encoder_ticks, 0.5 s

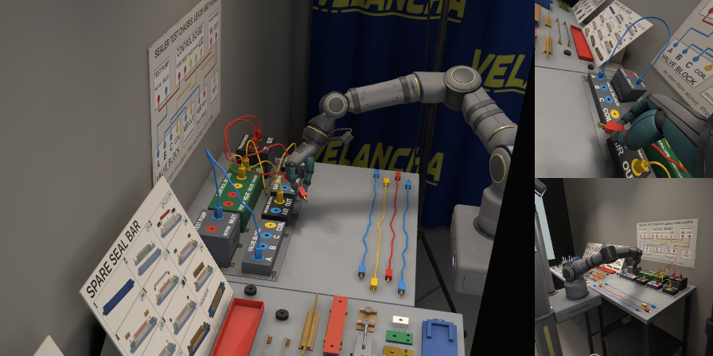R joints 64 66 78 91 -39 47 -25, 547 -13 111, -11 17 -98, 80 61 1, 3, tips 13 28 104, 14 50 105, 6 38 53. Torso joints 574. Base. Camera 340 1654 969, 15 -88 -44, -98 -19 3
2781,2796,2937,3082,1602,2581,1768,3,13,28,104,14,50,105,6,38,53,574,0,0,2048

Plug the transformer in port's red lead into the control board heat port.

2650,2691,2865,3015,1437,2481,1817,0,16,50,95,18,27,95,6,38,53,575,0,0,2048
